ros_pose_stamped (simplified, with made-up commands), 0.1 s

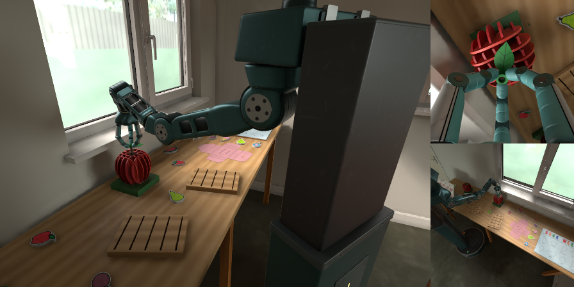R 677 180 961, 0 0 -100, -94 35 0, 14, tips 0 -15 152, 13 7 152, -13 8 152. Base. Camera -304 396 1353, 77 -51 -38, -54 -84 1
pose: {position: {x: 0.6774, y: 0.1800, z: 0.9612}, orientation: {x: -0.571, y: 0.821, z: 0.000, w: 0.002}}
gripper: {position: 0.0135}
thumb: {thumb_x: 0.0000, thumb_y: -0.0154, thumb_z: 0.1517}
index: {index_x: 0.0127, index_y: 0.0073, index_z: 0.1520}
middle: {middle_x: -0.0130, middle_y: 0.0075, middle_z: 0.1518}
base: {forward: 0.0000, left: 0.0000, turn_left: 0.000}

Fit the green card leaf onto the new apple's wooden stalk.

pose: {position: {x: 0.6775, y: 0.1801, z: 0.9487}, orientation: {x: -0.571, y: 0.821, z: 0.000, w: 0.001}}
gripper: {position: 0.0006}
thumb: {thumb_x: 0.0000, thumb_y: -0.0059, thumb_z: 0.1469}
index: {index_x: 0.0006, index_y: -0.0007, index_z: 0.1452}
middle: {middle_x: -0.0014, middle_y: -0.0012, middle_z: 0.1451}
base: {forward: -0.0003, left: 0.0000, turn_left: 0.000}
